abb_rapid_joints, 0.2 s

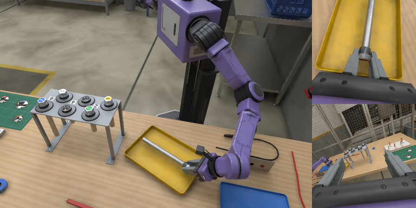R joints 153 112 54 113 125 70 -60, 453 -348 441, 54 84 -7, 82 -55 -18, 94. L joints 146 131 48 77 61 116 -137, 302 591 39, 36 -59 -72, -86 -51 0, 26. Torso joints 722. Camera 608 949 780, -30 -67 -68, -92 38 3
T_ROB_R: MoveAbsJ [152.7,112.0,54.2,113.4,125.3,69.9,-60.5], vmax, fine, tool0;
T_ROB_R: g_MoveTo 94.0;
T_ROB_L: MoveAbsJ [146.3,131.3,47.6,76.7,60.6,116.1,-137.4], vmax, fine, tool0;
T_ROB_L: g_MoveTo 26.5;
Set_torso [722.4];

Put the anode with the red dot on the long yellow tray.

T_ROB_L: MoveAbsJ [147.3,131.8,45.9,75.1,60.8,114.7,-138.2], vmax, fine, tool0;
T_ROB_L: g_MoveTo 0.2;
